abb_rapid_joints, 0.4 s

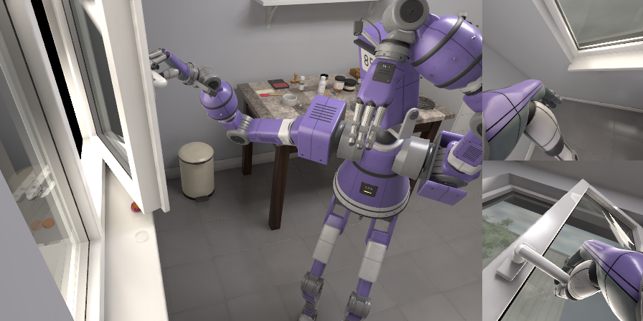R joints 7 67 78 109 50 -35 16, 383 -614 1413, 89 -42 -18, 16 -8 98, 0, tips 15 40 125, 24 54 125, 6 51 126, -10 40 66. L joints 170 8 -74 71 109 -115 72, 350 -44 1411, -15 -1 -99, -99 0 15, 96, tips 15 12 123, 21 -106 124, 4 -106 125, -13 -107 122. Torso joints 431. Camera 1041 20 1783, -72 -36 -59, -47 88 2
T_ROB_R: MoveAbsJ [6.7,66.7,77.9,109.2,50.1,-34.6,16.3], vmax, fine, tool0;
T_ROB_R: g_MoveTo 0.0;
T_ROB_R: Set_thumb [15.0,40.5,125.1];
T_ROB_R: Set_index [23.8,54.2,125.5];
T_ROB_R: Set_middle [5.9,51.4,125.8];
T_ROB_R: Set_ring [-10.2,40.4,65.7];
T_ROB_L: MoveAbsJ [169.5,7.6,-73.6,70.9,109.3,-115.2,71.7], vmax, fine, tool0;
T_ROB_L: g_MoveTo 96.0;
T_ROB_L: Set_thumb [15.0,12.0,123.1];
T_ROB_L: Set_index [21.1,-105.7,124.2];
T_ROB_L: Set_middle [4.0,-106.2,125.3];
T_ROB_L: Set_ring [-12.5,-106.9,121.5];
Set_torso [431.0];

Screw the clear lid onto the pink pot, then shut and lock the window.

T_ROB_R: MoveAbsJ [5.8,63.1,83.4,112.6,57.2,-36.1,10.1], vmax, fine, tool0;
T_ROB_R: Set_thumb [19.0,70.6,110.0];
T_ROB_R: Set_index [20.3,40.8,119.2];
T_ROB_R: Set_middle [5.0,36.9,117.5];
T_ROB_R: Set_ring [-10.2,40.4,62.7];
T_ROB_L: MoveAbsJ [169.6,7.7,-73.5,71.2,109.4,-115.3,71.9], vmax, fine, tool0;
